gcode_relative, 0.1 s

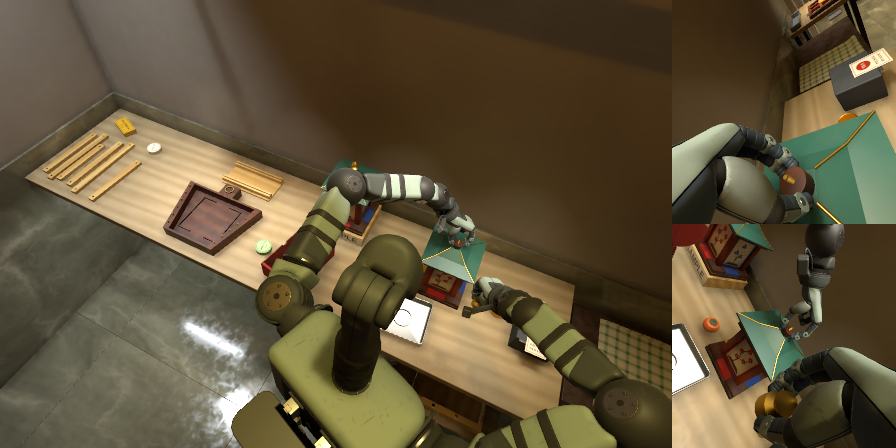R 461 -50 313, 1 1 -100, 77 64 1, 19, tips 13 22 105, 20 54 105, 6 54 106, -8 36 47. L 638 112 228, -10 -14 -99, -78 63 -1, 21, tips 13 -21 105, 19 -55 105, 6 -55 106, -8 -36 47. Base. Camera -127 -124 1204, 44 43 -79, 73 -68 3

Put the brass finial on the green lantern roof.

T1 G91 G1 X0.0 Y0.0 Z0.0 A0.0 B0.0 C0.0 S4.5
T2 G91 G1 X0.0 Y-0.2 Z-2.9 A0.0 B0.0 C0.0 S6.6
